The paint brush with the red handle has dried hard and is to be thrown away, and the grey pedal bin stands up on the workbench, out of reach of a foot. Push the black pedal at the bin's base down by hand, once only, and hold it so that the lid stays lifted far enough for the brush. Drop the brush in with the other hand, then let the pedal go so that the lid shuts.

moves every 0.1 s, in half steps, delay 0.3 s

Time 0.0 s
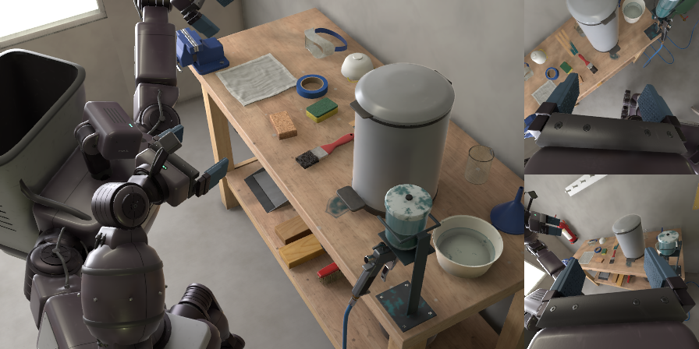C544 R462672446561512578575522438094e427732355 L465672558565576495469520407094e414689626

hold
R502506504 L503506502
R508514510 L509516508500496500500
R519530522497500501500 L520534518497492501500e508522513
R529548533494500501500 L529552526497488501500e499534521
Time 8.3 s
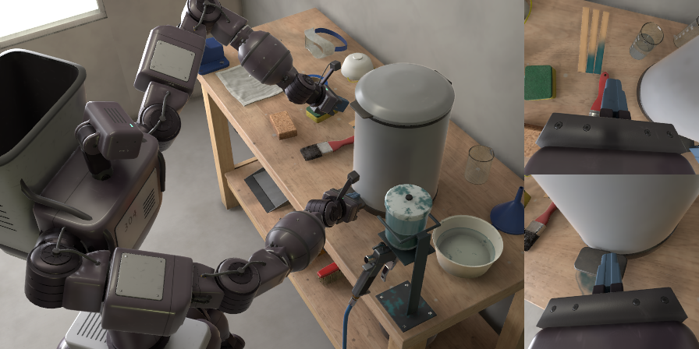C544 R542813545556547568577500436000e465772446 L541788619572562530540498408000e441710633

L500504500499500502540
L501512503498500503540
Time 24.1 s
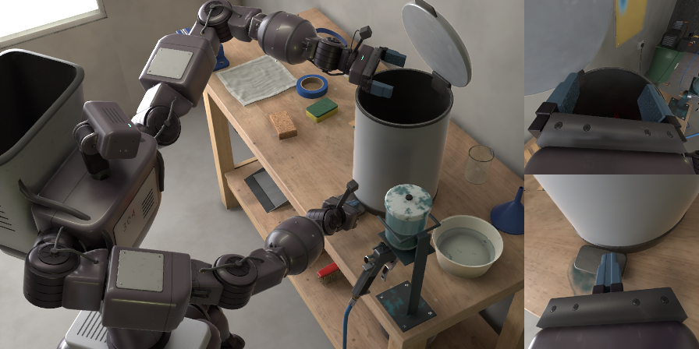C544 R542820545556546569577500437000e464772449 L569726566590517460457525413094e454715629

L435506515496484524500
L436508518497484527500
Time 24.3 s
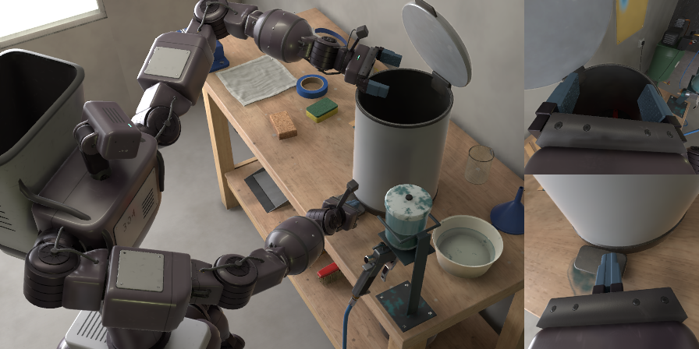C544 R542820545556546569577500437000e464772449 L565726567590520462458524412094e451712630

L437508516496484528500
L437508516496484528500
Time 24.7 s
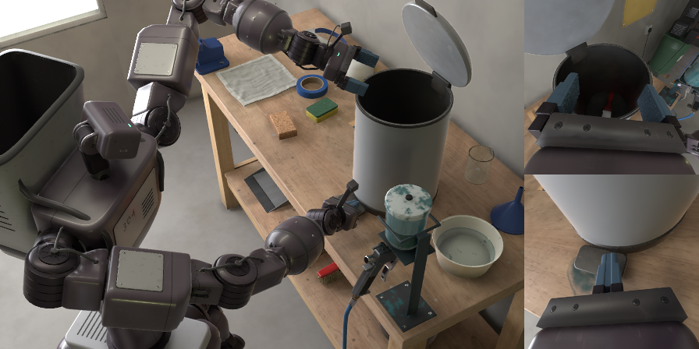C544 R542820545556546569577500437000e464772449 L551727570589535471465514408094e439698628

L451504513498490518500e450466482
L459504512498492513500e460490495
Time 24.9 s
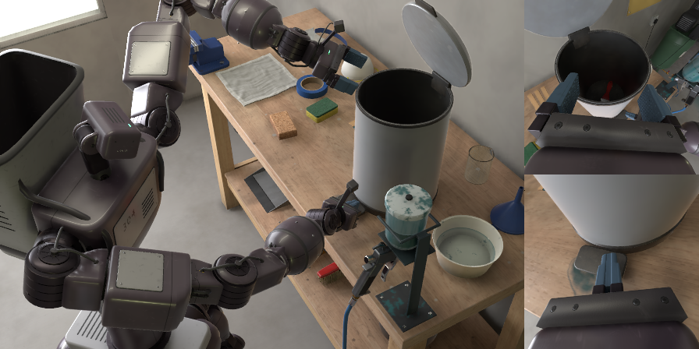C544 R542820545556546569577500437000e464772449 L544728572587543476469509405094e432690625

L473506509499494509500e473502504
L487504506e485504505
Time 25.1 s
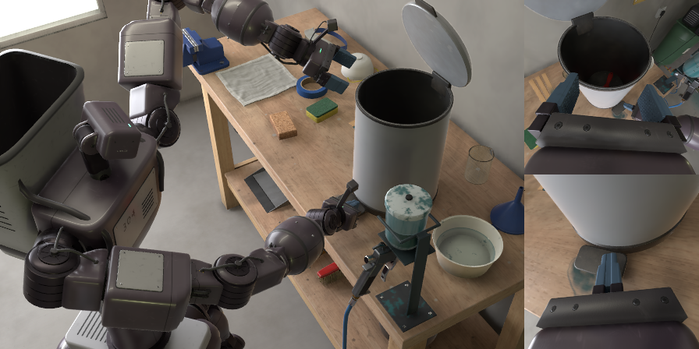C544 R542820545556546569577500437000e464772449 L538728573585549480474507404094e426684622

L497502501501500503500e495504504
hold
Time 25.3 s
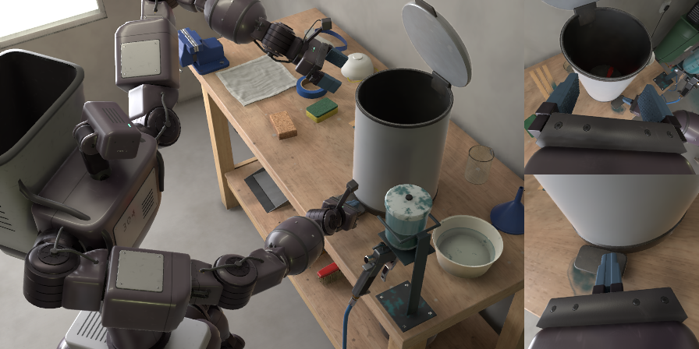C544 R542820545556546569577500437000e464772449 L533728574583552482476505403094e421683621

hold
hold
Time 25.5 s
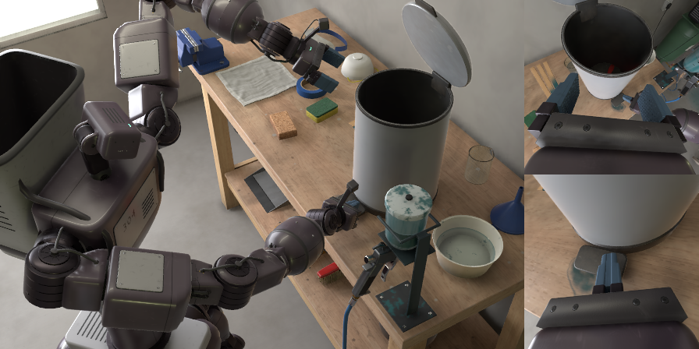C544 R542820545556546569577500437000e464772449 L532728575583553482477505403094e419683621

L503502502
hold
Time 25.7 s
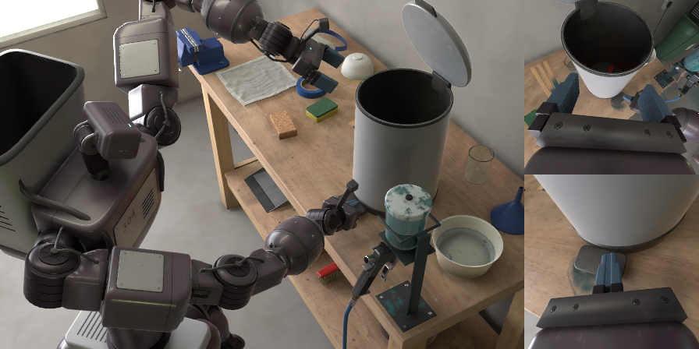C544 R542820545556546569577500437000e464772449 L532728575583554482476505403094e419683622

R500512500
R500504500
R502494501
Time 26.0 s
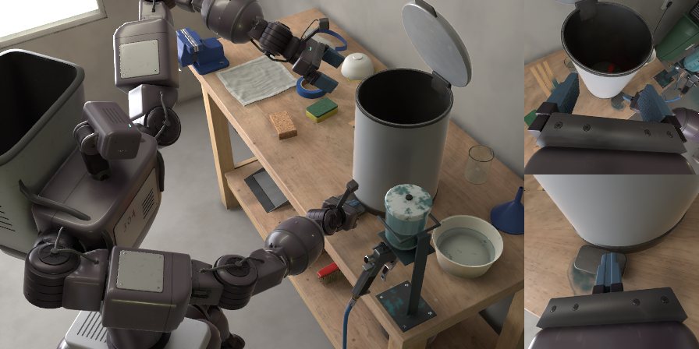C544 R542820545556546569577500437000e464772449 L532728575583554482476505403094e419683622

R502484501e506486494
R499476502e507484493
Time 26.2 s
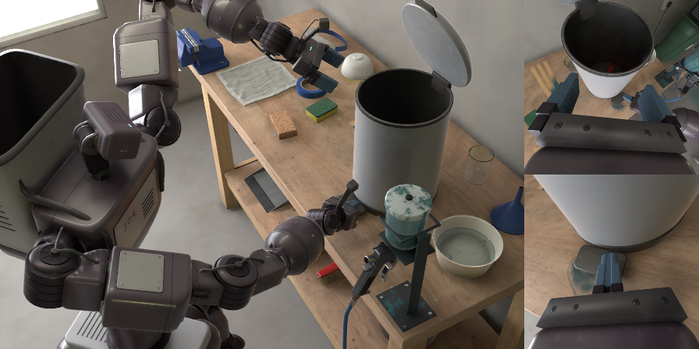C544 R542820545556546569577500437000e464772449 L532728575583554482476505403094e419683622

R498480499e505488492
R500482500e503490492
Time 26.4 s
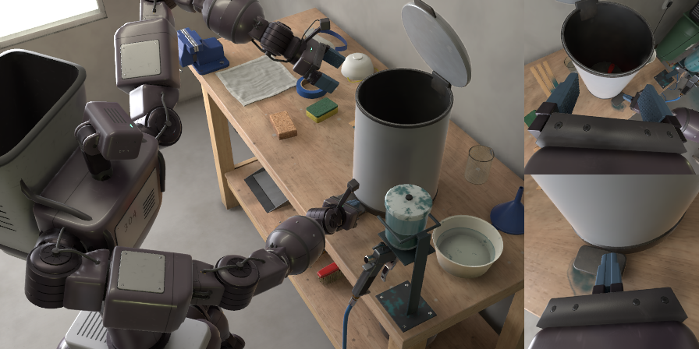C544 R542819545556547568577500436000e465772448 L533728575583554482476505403094e419683621

R500484500e503490495
R499484502e503490495
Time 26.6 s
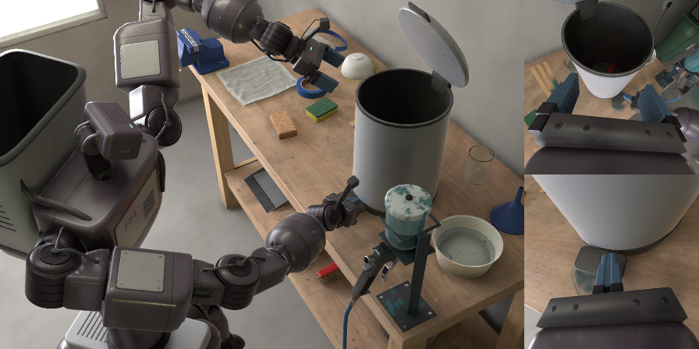C544 R542816545556547568577500436000e465770448 L532728575583554482476505403094e419683621

R498484499e503492495
R498474496e504490486
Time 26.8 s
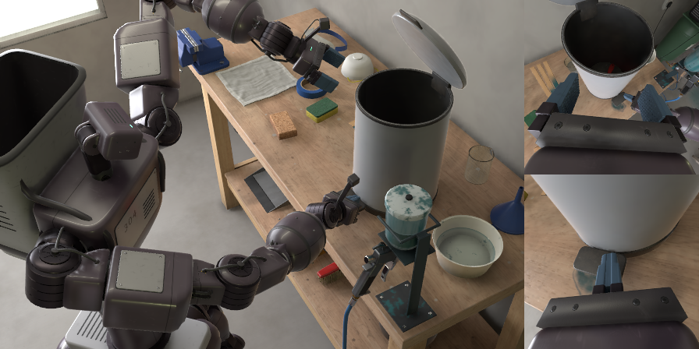C544 R542815545556547568577500436000e466769447 L532728575583554482476505403094e419683621

R494460491500500500540e507484474
R481448478500500500540e508486451
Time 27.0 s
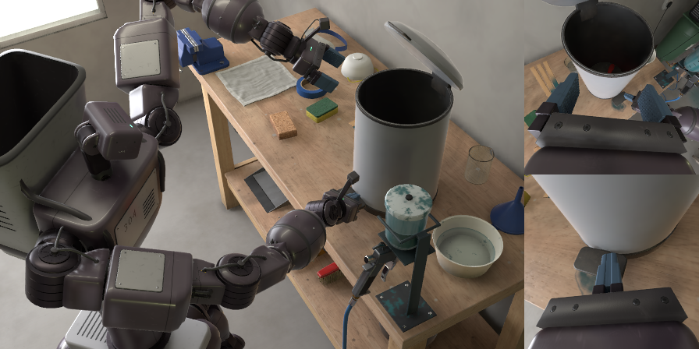C544 R542813545556547568577500436000e466768446 L532728575583554482476505403094e419683621

R469440463500500500540e506490428
R466446457500500500540e504492424
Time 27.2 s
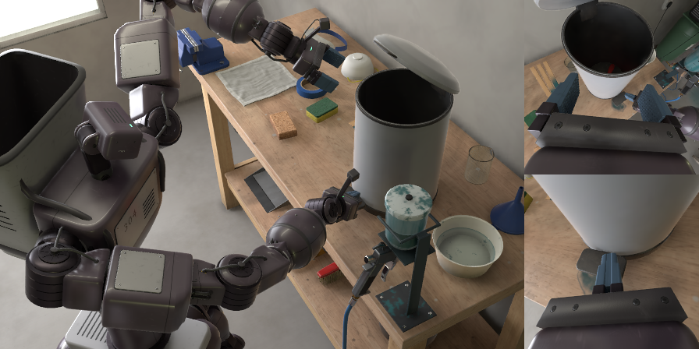C544 R542809544556547568577500436000e467767445 L532728575583554482476505403094e419683621

R467460459500500500540e499494435
R475474469500500500540
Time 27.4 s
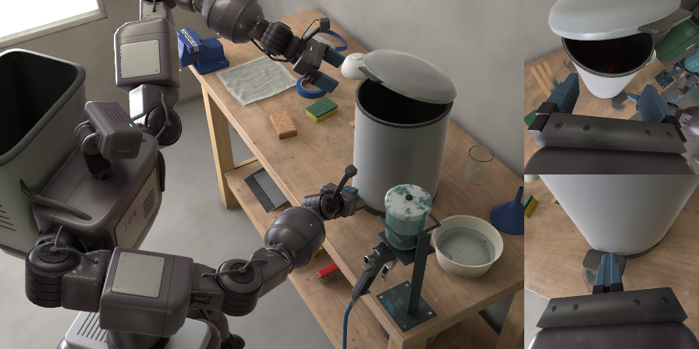C544 R539803542556547568577500436000e468765440 L532728575583554482476505403094e419683621

R483482482500500500540
R491492492500500500540
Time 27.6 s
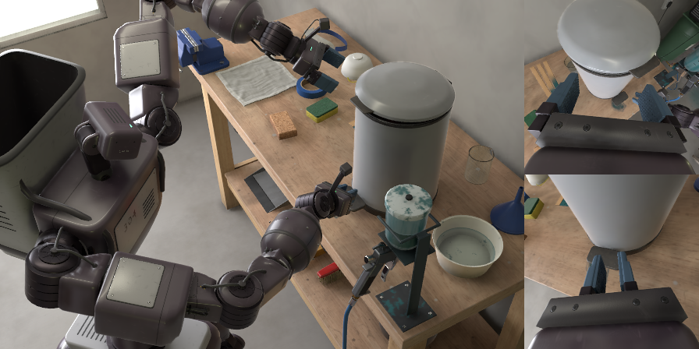C544 R536798537556547568577500436029e468764432 L532728575583554482476505403094e419683621

R498500496500500500529
hold
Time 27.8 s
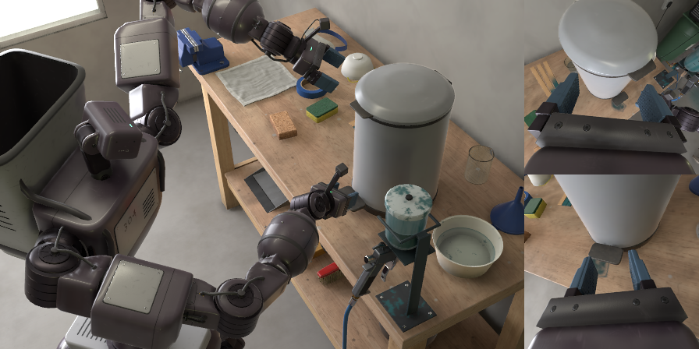C544 R533795534557547568577500436058e468764427 L532728575583554482476505403094e419683622

hold
hold
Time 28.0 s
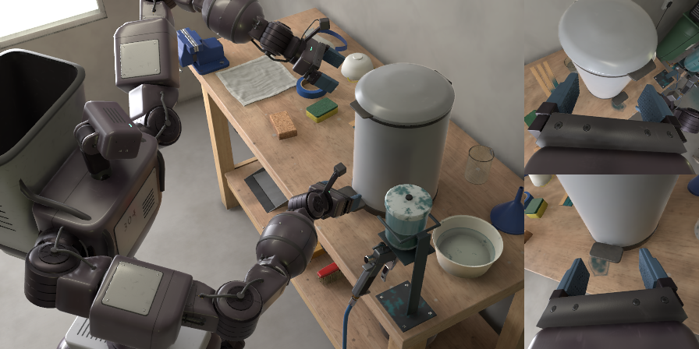C544 R532794533557547568577500436087e468764425 L532728575583554482476505403094e419683622

hold
hold
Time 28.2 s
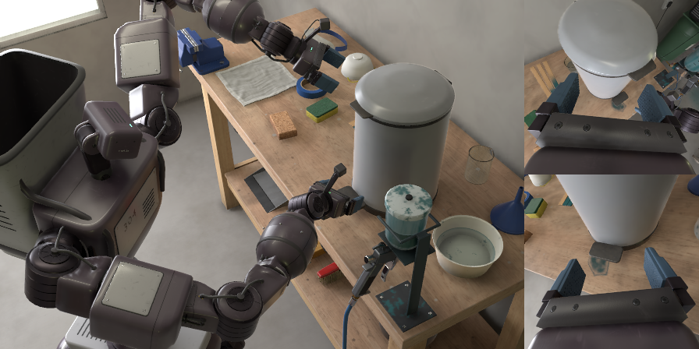C544 R532794533557547568577500436094e468764425 L532728575583554482476505403094e419683622

hold
hold
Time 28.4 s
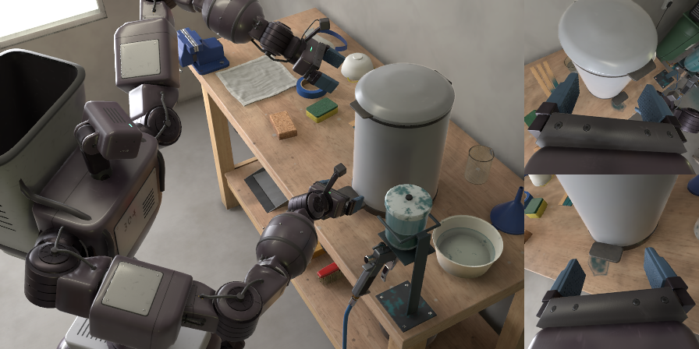C544 R532794533557547568577500436094e468764425 L532728575583554482476505403094e419683622

hold
hold
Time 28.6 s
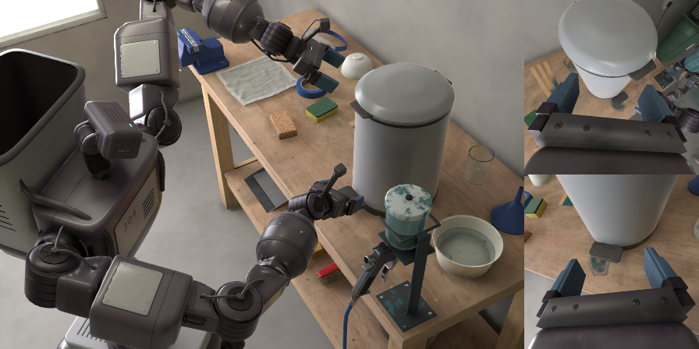C544 R532795533557547568577500436094e468764425 L532728575583554482476505403094e419683622

hold
hold
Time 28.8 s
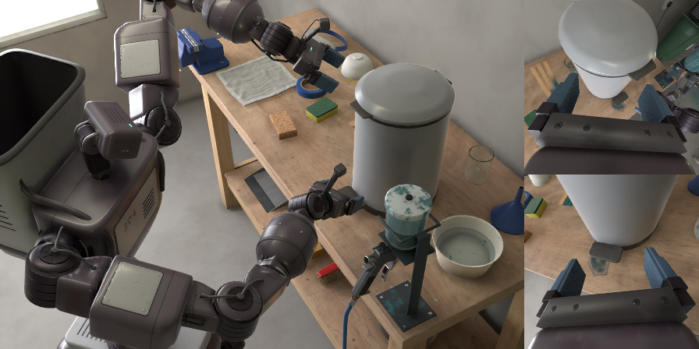C544 R532795533557547568577500436094e468764425 L532728575583554482476505403094e419683622

done
